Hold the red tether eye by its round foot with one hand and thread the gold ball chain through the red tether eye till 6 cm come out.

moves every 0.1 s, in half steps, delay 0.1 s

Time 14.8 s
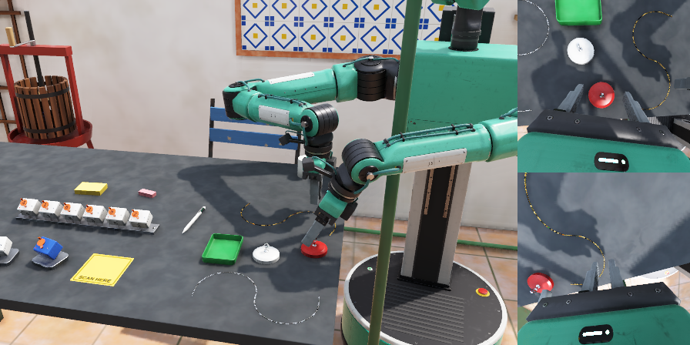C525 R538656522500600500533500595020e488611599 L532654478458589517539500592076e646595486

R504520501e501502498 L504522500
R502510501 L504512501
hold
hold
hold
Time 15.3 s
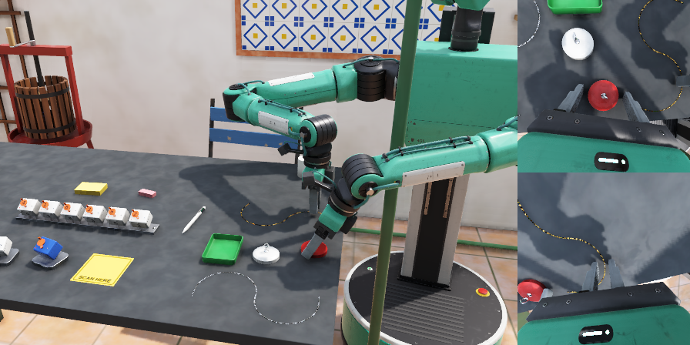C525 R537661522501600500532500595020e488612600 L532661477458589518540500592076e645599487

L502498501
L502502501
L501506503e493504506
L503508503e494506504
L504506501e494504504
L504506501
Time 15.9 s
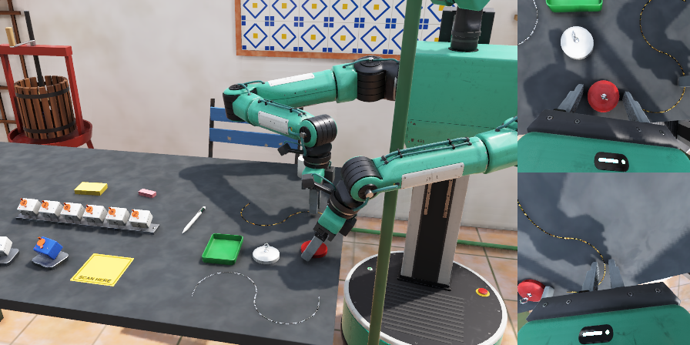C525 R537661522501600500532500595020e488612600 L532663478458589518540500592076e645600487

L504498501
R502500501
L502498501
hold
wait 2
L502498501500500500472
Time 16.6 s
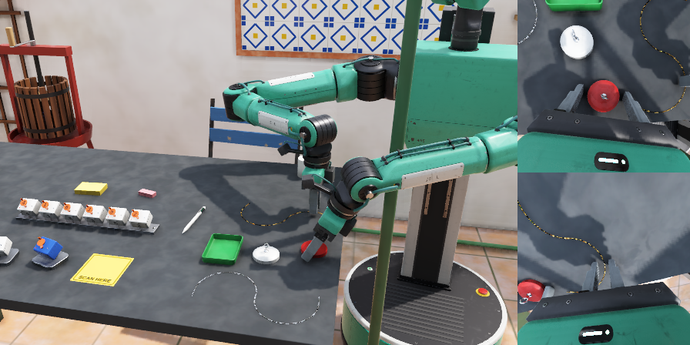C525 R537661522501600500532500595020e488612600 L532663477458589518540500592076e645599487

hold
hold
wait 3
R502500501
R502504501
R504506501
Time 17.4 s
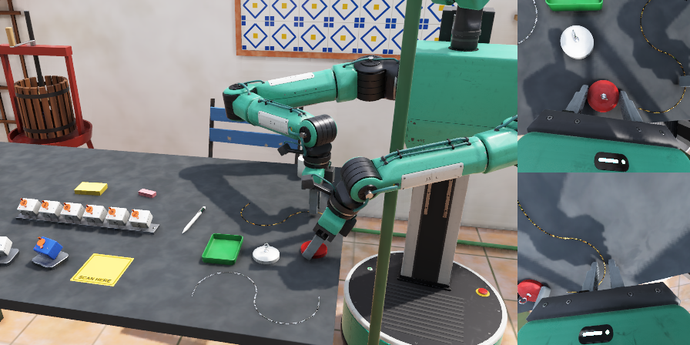C525 R537662522501600500532500595020e488612600 L532663477459589518540500592059e645600487

R504506501
R502506501
R502508501
R502498501
hold
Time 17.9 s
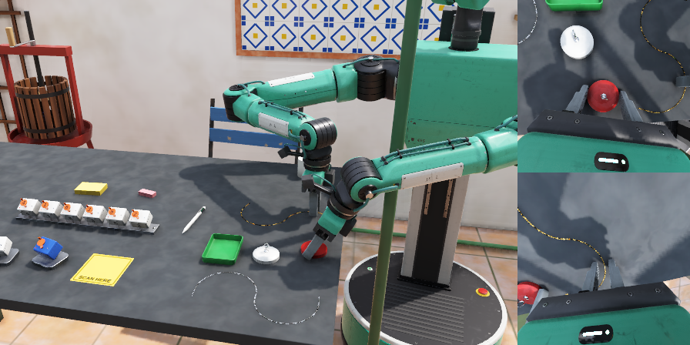C525 R537663522500600500532500595020e488613600 L532663477458589518540500592059e645600487

R502498501
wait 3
R502498501500500500497
hold
R503498503500500500497
hold
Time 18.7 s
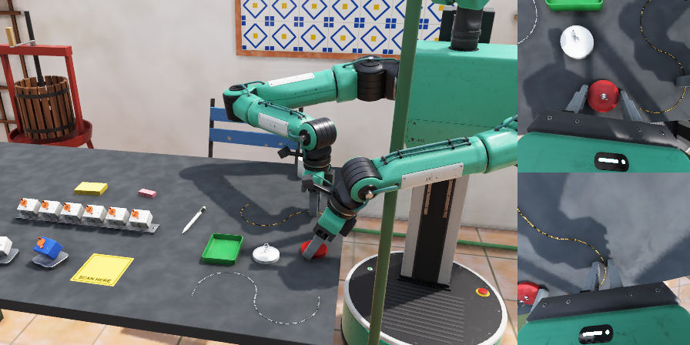C525 R537663521501600500532500595017e488613600 L532663477459589518540500592059e645600487

R502498501500500500497
hold
R502498501500500500497
hold
R502498501500500500497
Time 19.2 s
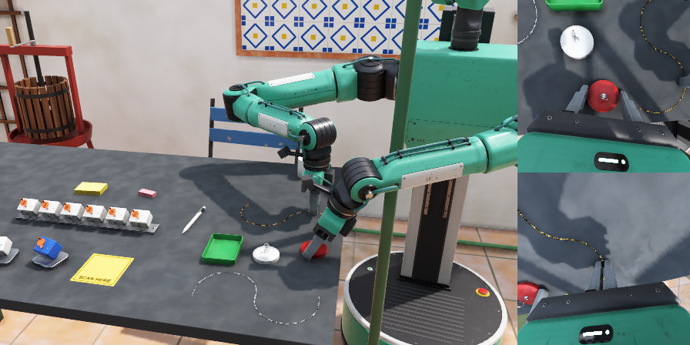C525 R537663522501600500532499595005e488613600 L532663477458589518540500592059e645600487

hold
hold
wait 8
R501492498499500502500 L504490501
R498484495497500501500 L504482501
R488474480492500499500 L501470503501500503500
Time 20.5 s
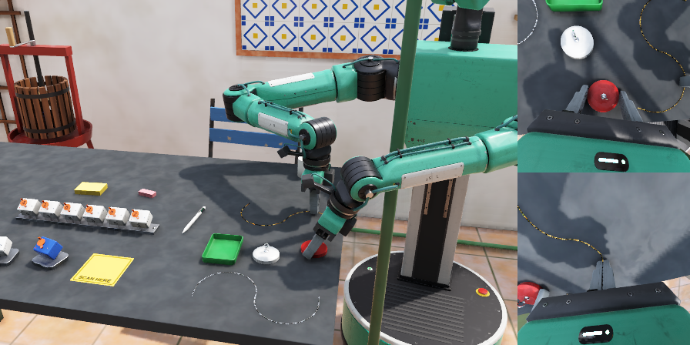C525 R537663521500600500532500595000e488613600 L532662477458589518540500592059e645599487

R475464465487500499500 L500464504505500504500
R461454446481500499500 L500464504512500509500
R453448432475500499500 L500468506516498513500
R449440428472502500500 L499476508518498514500
R452434432474502501500 L498482510521500517500
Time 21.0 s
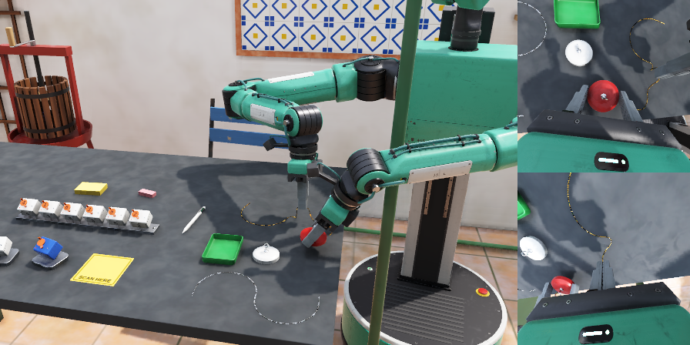C525 R527651507502599483532515594000e488610600 L531654478452584526539494592059e648599485

R460432443477500499500 L496484509523500518500
R472438457481500499500e499482491 L498484510523498518500
R482448474487500501500 L497484512521498517500e512532496
R491458486491500501500 L498482510521498517500e507534498
R498468495 L496482509522500520500e504536501
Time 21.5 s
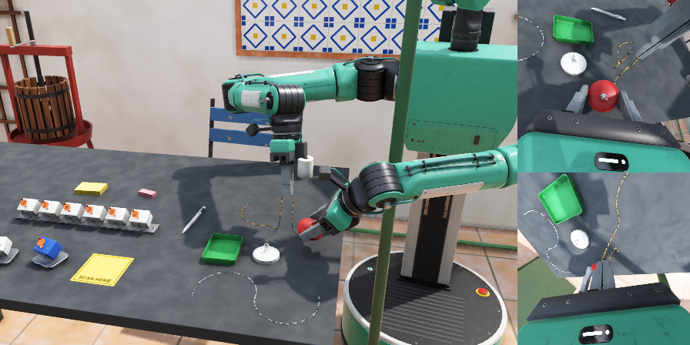C525 R518635495502594467532531589000e488606599 L530650481440568541540482590059e652607482

R502476501 L497484507523500518500
R502476501 L499482508523498518500
R502474501 L498482510523498518500
R504468501 L499482508523498518500
R504462501 L498482510521498517500
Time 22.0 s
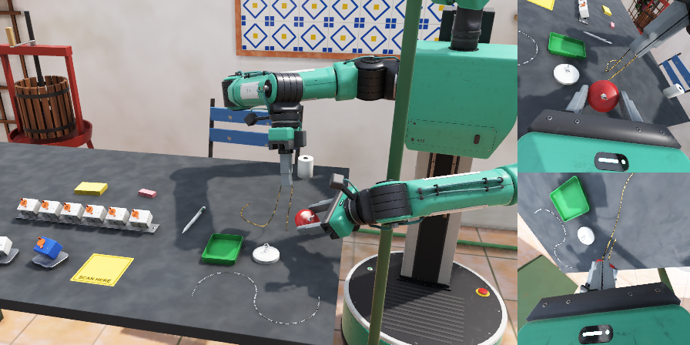C525 R518629495503594466532532589000e488604598 L528646482429547553543470585059e655617482

R504450501 L499482508521500519500
R504434501 L499482508522500520500
R504422501 L499482508523498518500
R504414501 L499482508523498518500
R504410500 L496482511521500517500
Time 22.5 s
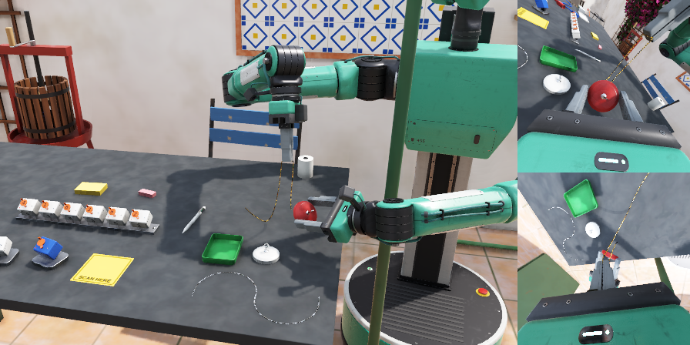C525 R518612495503594466532532589000e488599594 L527642484423523559548460578059e656628485

R504414500 L492484514518500514500
R504428501 L486486525513498511500
R503442503 L478488534510498508500
R504462501 L472490543
R502478501 L468488543e470492516
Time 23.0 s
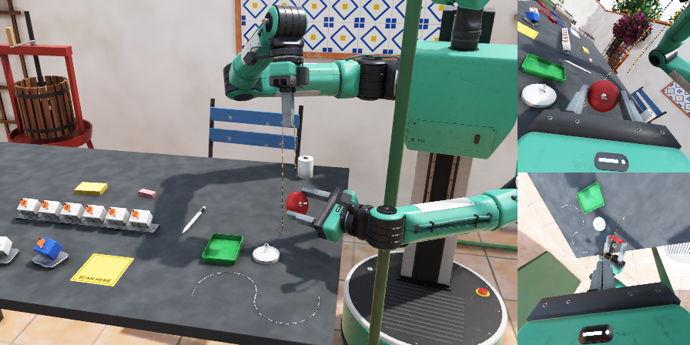C525 R518593495503594466532532589000e490592587 L522639490421506561552455573059e653636490

L472484538e473488513
L482482529e479490509
L490484520
L496486509
L500490504
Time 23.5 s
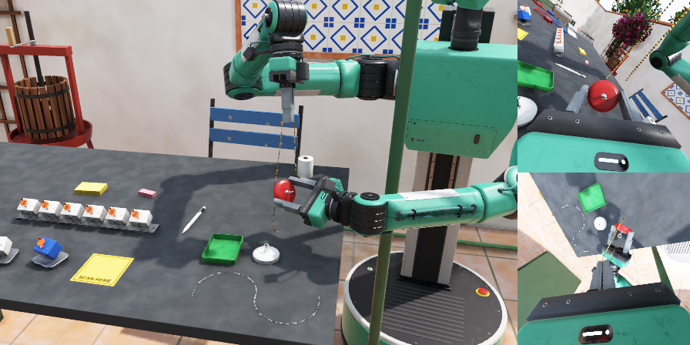C525 R518591495502594466532532589000e490591586 L516636498421506561552455573059e648633493

hold
hold
hold
hold
hold
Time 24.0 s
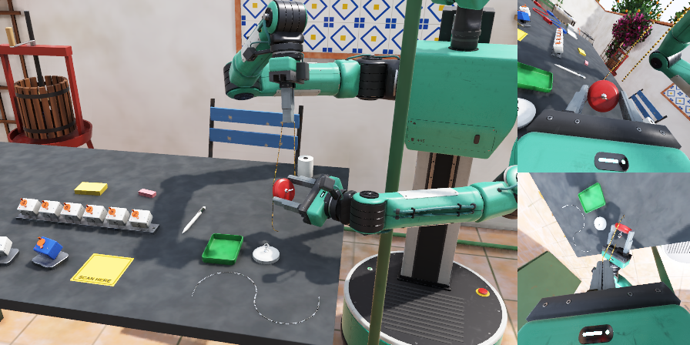C525 R518592495502594466532532589000e490591586 L516636498421506561552455573059e648633493

hold
hold
hold
hold
hold
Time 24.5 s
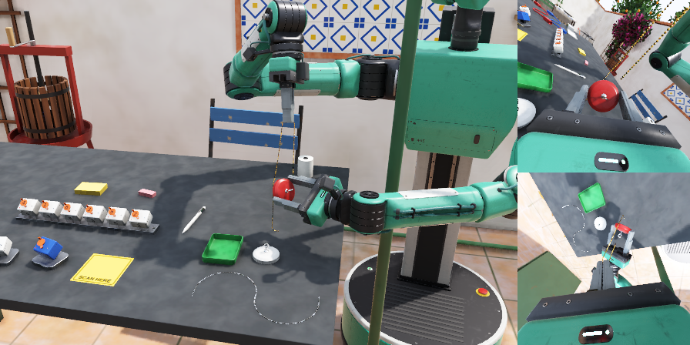C525 R518592495502594466532532589000e490591586 L516636498421506561552455573059e648633493

hold
hold
hold
hold
hold
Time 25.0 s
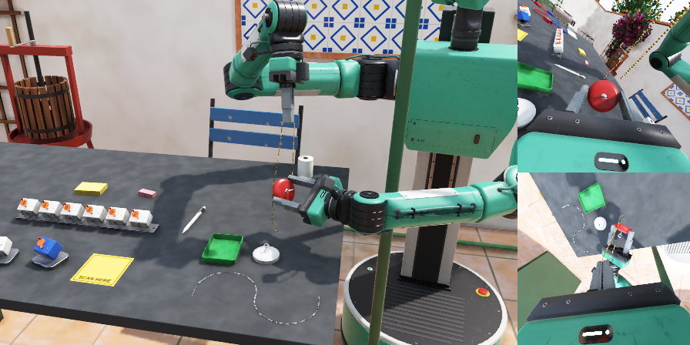C525 R518592495502594466532532589000e490591586 L516636498421506561552455573059e648633493

hold
hold
hold
hold
hold
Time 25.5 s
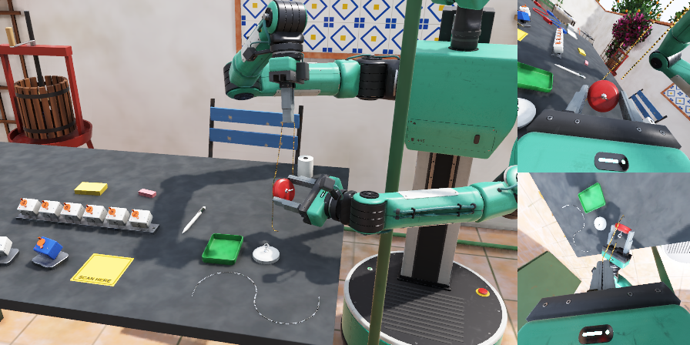C525 R518592495502594466532532589000e490591586 L516636498421506561552455573059e648633493

hold
hold
hold
hold
hold
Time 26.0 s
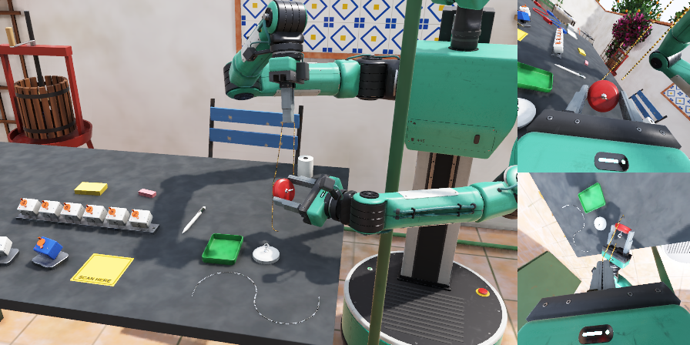C525 R518592495502594466532532589000e490591586 L516636498421506561552455573059e648633493

hold
hold
hold
hold
hold
hold
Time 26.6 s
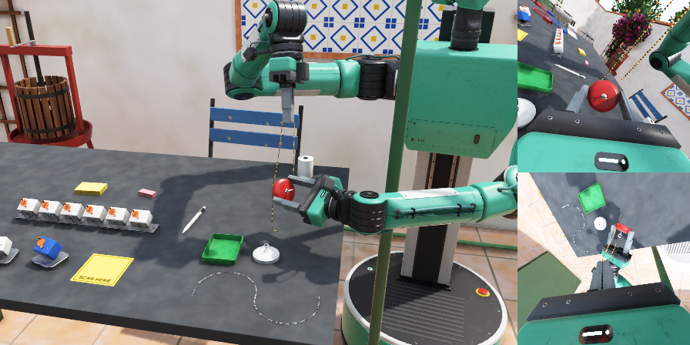C525 R518592495502594466532532589000e490591586 L516636498421506561552455573059e648633493

hold
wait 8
R504502501 L504496500
R504506501
R502514501 L508496497
R501522503 L509496495
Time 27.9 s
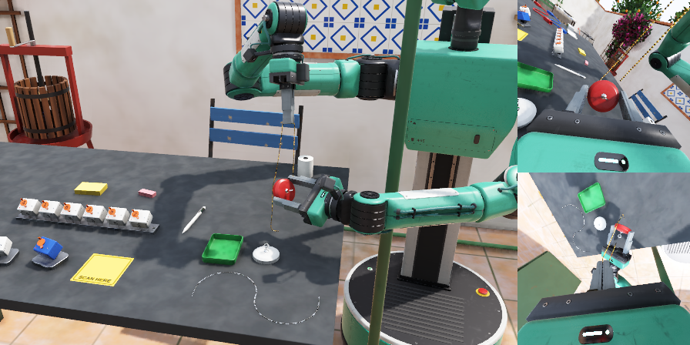C525 R518592495502594466532532589000e490591586 L516636498421506561552455573059e648633492

R503524503 L509498495
R504522501 L506496496
R504518501 L506496496
R504510501 L505496498
R504502501
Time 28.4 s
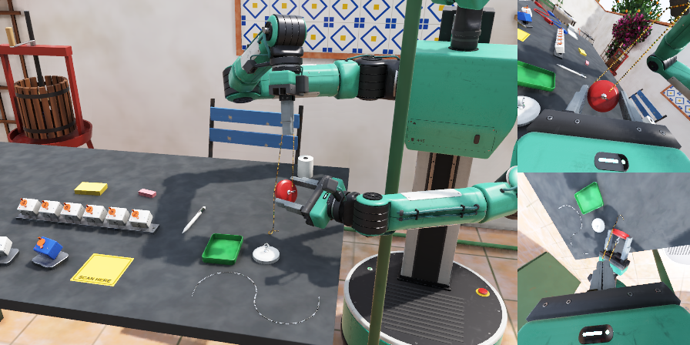C525 R518599495502594466532532589000e489594589 L517636496421506561552455573059e649633492

hold
hold
hold
hold
hold
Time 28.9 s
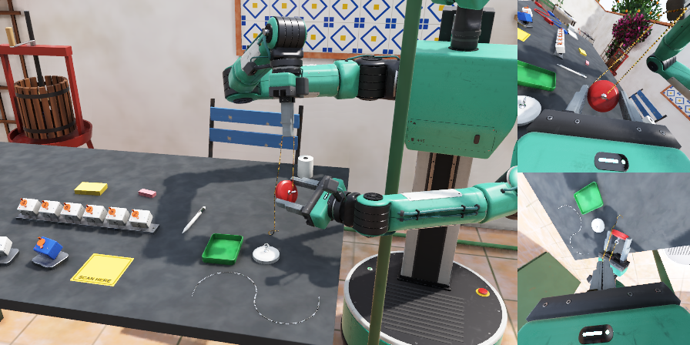C525 R518600495502594466532532589000e489595589 L517636496421506561552455573059e649633492

hold
hold
hold
hold
hold
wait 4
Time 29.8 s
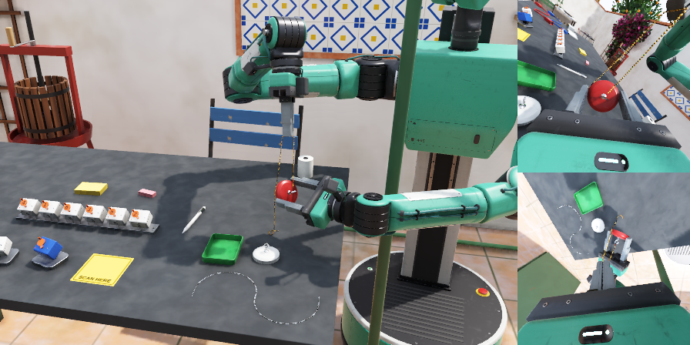C525 R518600495502594466532532589000e489595589 L517636496421506561552455573059e649633492

hold
R504502501
R504506501
R502512501
R501518503
R503528503e497506512
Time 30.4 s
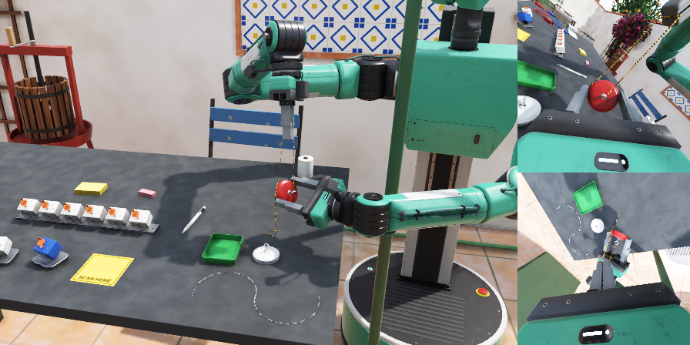C525 R518603495503594466532532589000e489596590 L517636496421506561552455573059e649633492

R504536501
R504542501
R504550501
R501550503
R501546503
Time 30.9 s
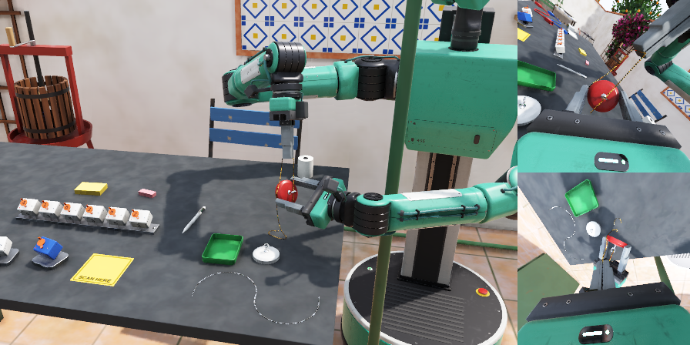C525 R518614495502594466532532589000e488599593 L517636496421506561552455573059e649633492

R504532501
R504520501
R504508501
hold
hold
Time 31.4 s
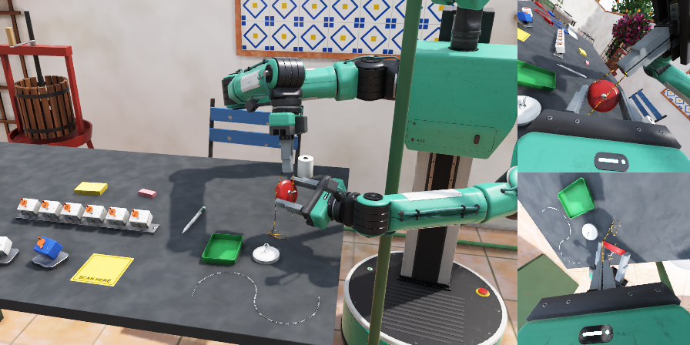C525 R518621495503594466532532589000e488602596 L517635496421506561552455573059e649633492

hold
hold
hold
hold
hold
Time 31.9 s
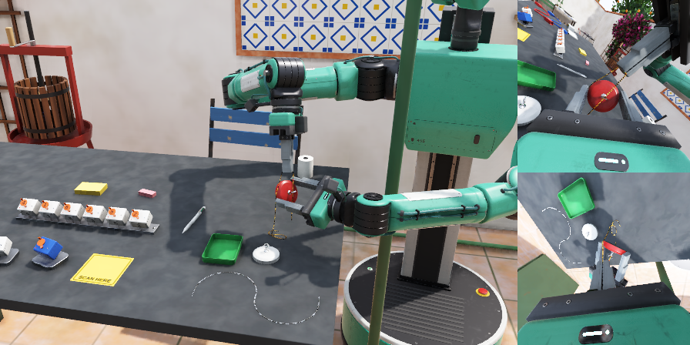C525 R518621495503594466532532589000e488602596 L517636496421506561552455573059e649633492

hold
hold
hold
hold
hold
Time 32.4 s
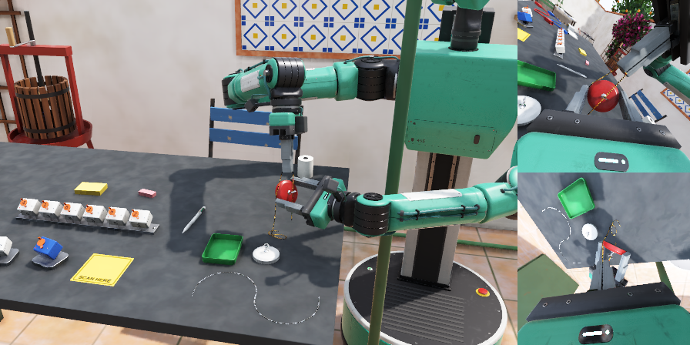C525 R518621495503594466532532589000e488602596 L517636496421506561552455573059e649633492

hold
hold
hold
hold
hold
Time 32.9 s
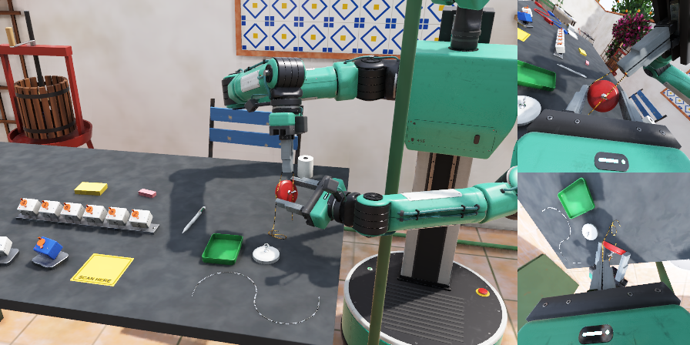C525 R518621495503594466532532589000e488602596 L517636496421506561552455573059e649633492

hold
hold
hold
hold
R504500501499500497500 L507498498496500499500
R506502500 L512502496490500494500
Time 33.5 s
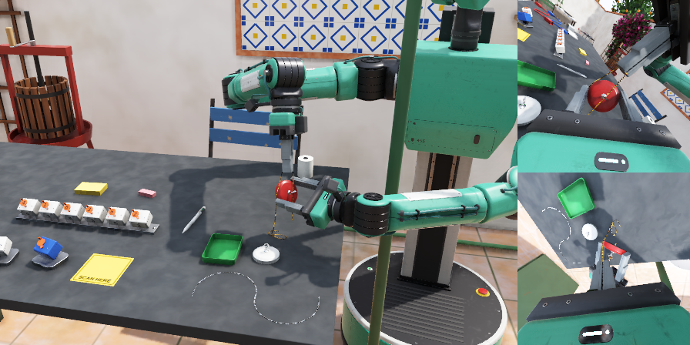C525 R518621495503594466532532589000e488602596 L517636496421507561552455573059e649633492

R511504500497498492500 L521506491482500485500
R517506500494498489500 L527508487474500479500
R520512499492498486500 L533510483467500474500
R520516497493498484500 L538514480462500470500e518418464
R521520495491498484500 L539516477461500468500
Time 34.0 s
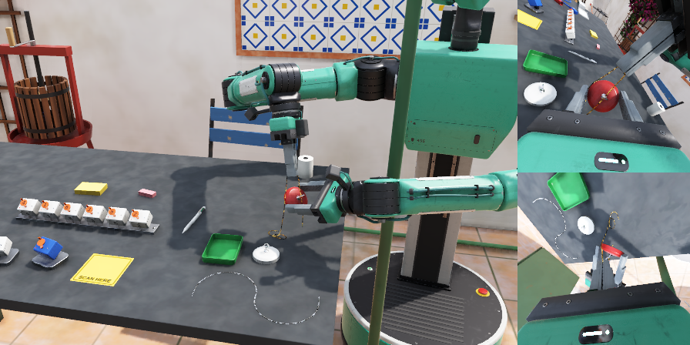C525 R521624494512591462534532588000e488604598 L523639493424534556544464582059e654624485

R524524494491498484500 L540516475461502468500
R524532494491496484500 L542522476459502467500
R524540492491496484500 L540526475459500467500
R521550491491498484500 L534534474461500468500
R512556492491498484500 L524540477464500471500
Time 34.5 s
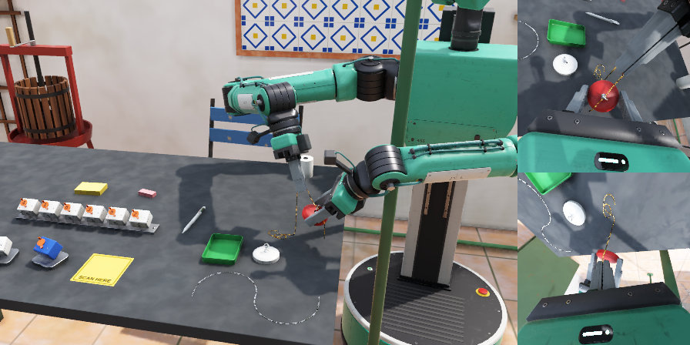C525 R527634492527585455537534587000e487609603 L533645485442573535537485592059e657601479

R499562491491496484500e502520518 L510544480469500475500
R488564491493498484500 L498542482475500482500
R484558492494498489500 L491540486485500490500
R486550492497498492500 L487536489491500494500e465516523
R490536492497500497500 L490530494e471518519
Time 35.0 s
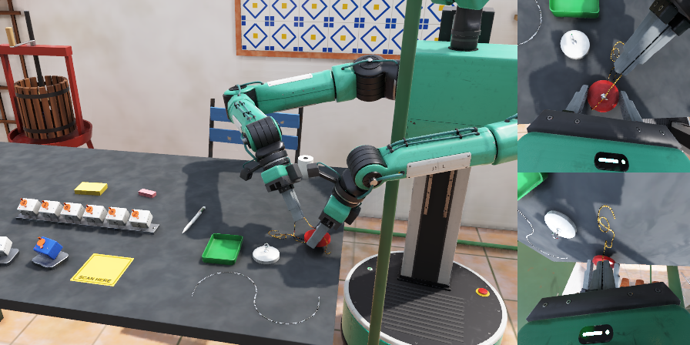C525 R525651489540578451540534585000e488615608 L533658480457589517535499594059e649594484

R494524493498500499500 L493520495
R499512497 L498510499
R502504501
hold
hold
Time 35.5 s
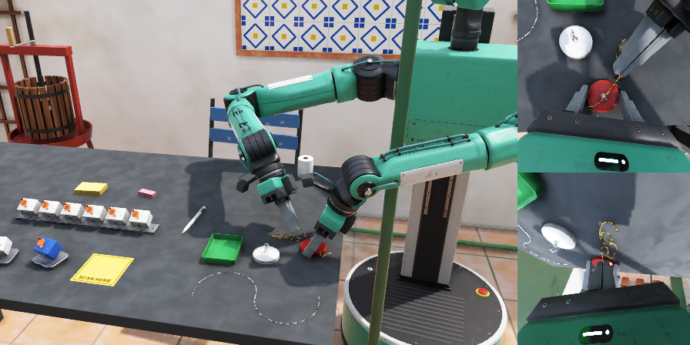C525 R523656488541577450540534585000e488618607 L531662479457589516535500593059e645597487

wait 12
R502498501500500500514 L504498501500500500519
hold
hold
L502498501
hold
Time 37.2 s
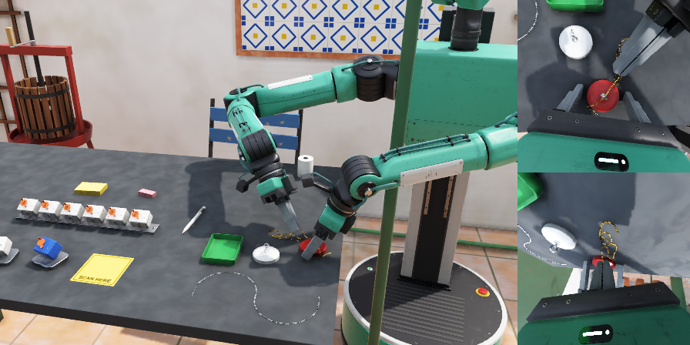C525 R523656488541577450540534585000e488618607 L532663479457589516535500593078e645597487

hold
hold
R502496501
R501494503 L504494501
R494480509 L504478501
R486462518 L504456500
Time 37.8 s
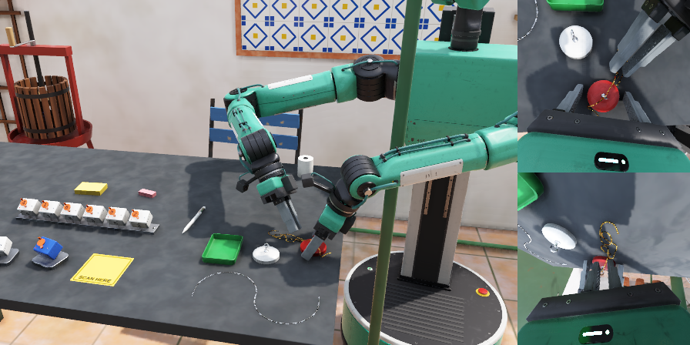C525 R523655488541577450540534585014e488617608 L532662479458589516535500594078e645596486

R477440525 L509432495
R474420528 L516416487e508458497
R475416527 L522412476e515454495
R478422524 L527416470
R485442516 L525434473
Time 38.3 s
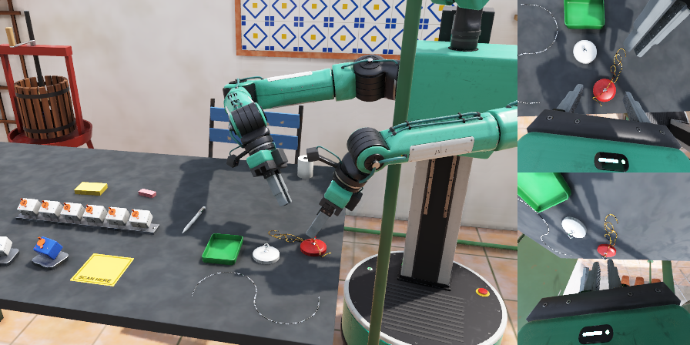C525 R517639494540577450540534585014e487611613 L534644476457589516535500594078e649587485

R493466508 L518456481
R499484504 L510476491
L505490498
hold
hold
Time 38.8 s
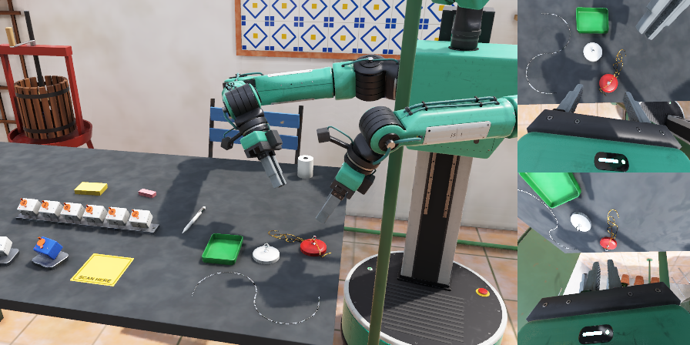C525 R514631496541577450540534585014e487609614 L538634471457589516535500593078e652582484

hold
hold
hold
hold
hold
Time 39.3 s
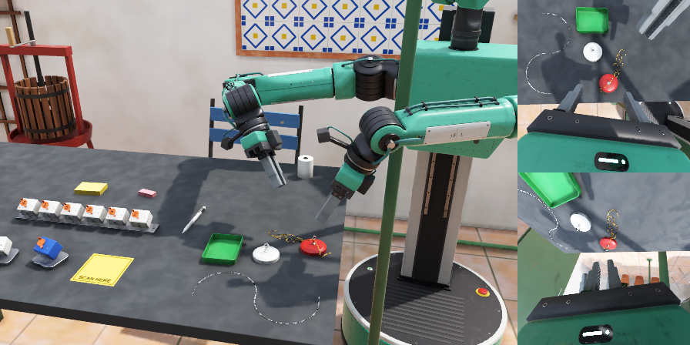C525 R514631496541577450540534585014e487609614 L538634471457589516536500593078e652582484

hold
hold
hold
hold
hold
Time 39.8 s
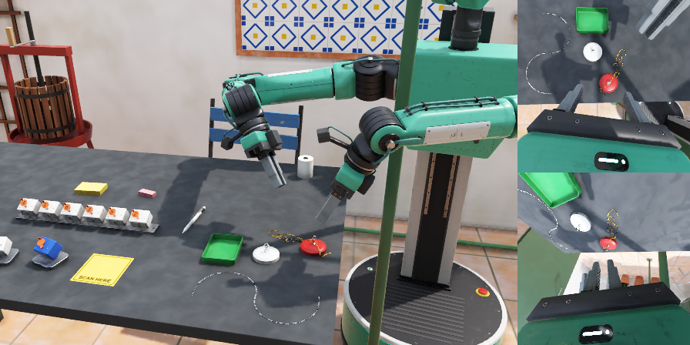C525 R514631496541577450540534585014e487609614 L538634471457589516535500593078e652582484

done
